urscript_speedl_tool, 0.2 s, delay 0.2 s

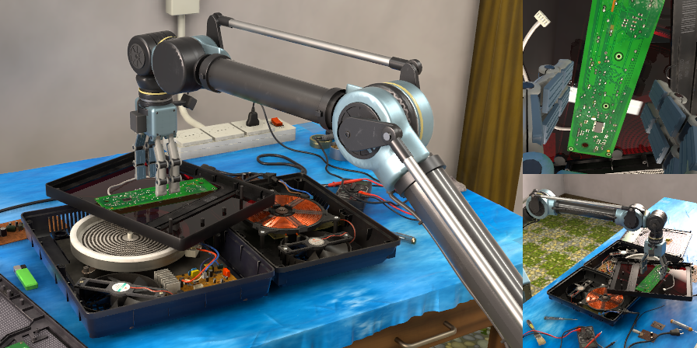R -179 666 1579, 1 100 0, 52 -1 -85, 82. Camera 772, 1 38 92, 100 -4 0

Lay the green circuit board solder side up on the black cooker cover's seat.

speedl(in_tool([0.006, -0.001, 0.029, 0.00, 0.00, 0.00]), a=5)
rq_move(81)
